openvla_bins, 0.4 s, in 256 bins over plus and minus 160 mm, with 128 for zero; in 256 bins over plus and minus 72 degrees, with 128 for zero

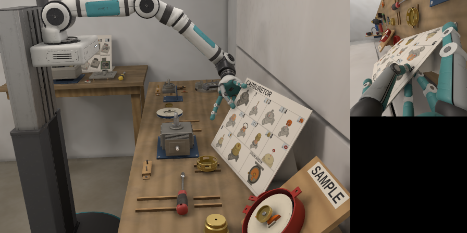R 229 -40 1398, 6 76 -65, 85 29 43, 0, tips 0 -6 146, 101 -33 139, 5 7 148, -6 7 147, -101 -33 139. Base. Camera 1446, -4 -94 -34

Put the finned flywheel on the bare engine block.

128 129 126 128 128 128 5 128 128 128 124 129 131 128 128 128 128 129 129 128 128 128 129 142 128
